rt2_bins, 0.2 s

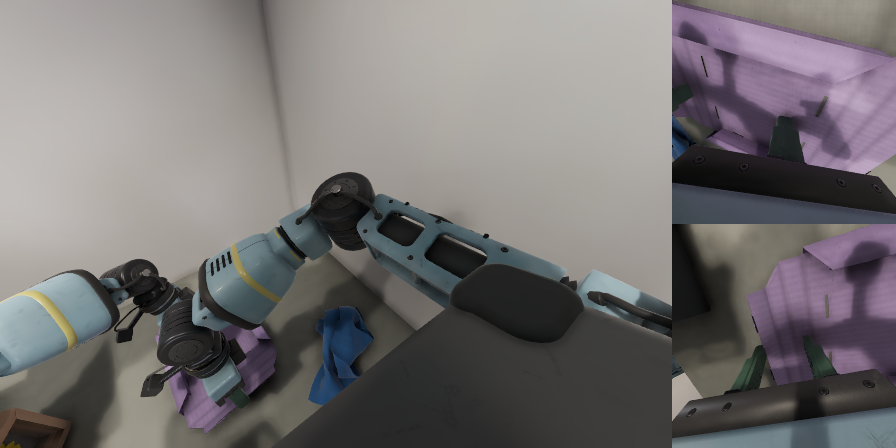R 371 53 30, -15 -3 -99, 97 18 -16, 52. L 552 87 16, -23 -32 -92, 95 12 -28, 0. Base. Camera 147 -47 583, 64 -41 -65, -55 -84 0

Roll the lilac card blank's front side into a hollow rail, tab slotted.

0 133 129 128 129 124 128 139 128 128 128 128 128 128 254 128 128 128
